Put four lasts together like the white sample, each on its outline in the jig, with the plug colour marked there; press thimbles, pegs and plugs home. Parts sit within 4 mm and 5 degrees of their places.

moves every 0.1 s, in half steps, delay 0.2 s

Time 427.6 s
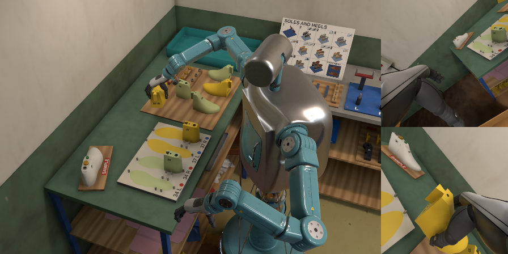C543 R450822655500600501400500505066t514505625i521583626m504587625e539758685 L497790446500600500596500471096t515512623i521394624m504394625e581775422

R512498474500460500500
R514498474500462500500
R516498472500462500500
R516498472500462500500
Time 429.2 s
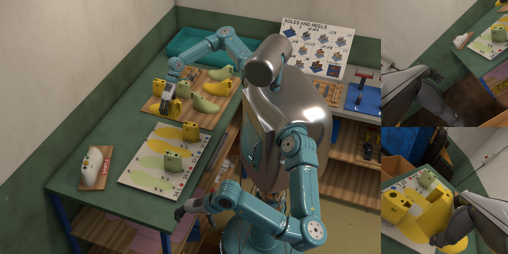C543 R466823630498600500454500411066t514505625i521583626m504587625e537757684 L497790446500600500596500471096t515512623i521394624m504394625e581775422

R514562492t504540493
R510544498
R506522498
hold
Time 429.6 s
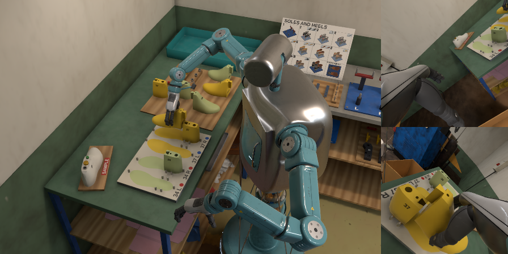C543 R470834626498600500464500407066t514505625i521583626m504587625e533759683 L497790446500600500596500471096t515512623i521394624m504394625e581775422

hold
hold
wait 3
R500504498500498500500t501540493
R502508496
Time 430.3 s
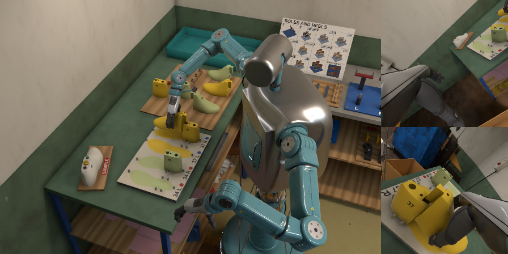C543 R471839626498600500464500407066t516505625i522583626m504587625e532760683 L497790446500600500596500471096t515512623i521394624m504394625e581775422

R502510496502498502500
R500510498
R500510500500500500500
R500510500
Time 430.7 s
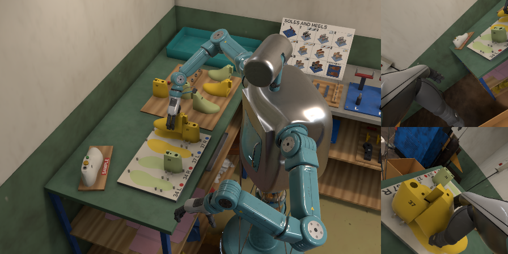C543 R471840625498600501465500406066t516505625i522583626m504587625e531760682 L497790446500600500596500471096t515512623i521394624m504394625e581775422

R500510500
R500510500
hold
hold
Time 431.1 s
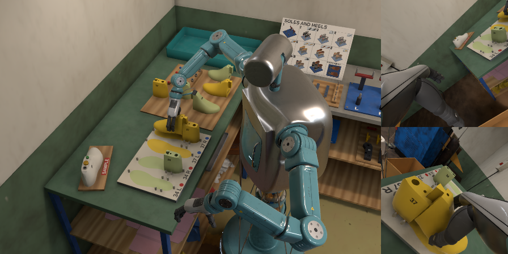C543 R471843625498600501465500406066t516505625i522583626m504587625e530761682 L497790446500600500596500471096t515512623i521394624m504394625e581775422

hold
R500512500
R500528500t500540493
R500534500
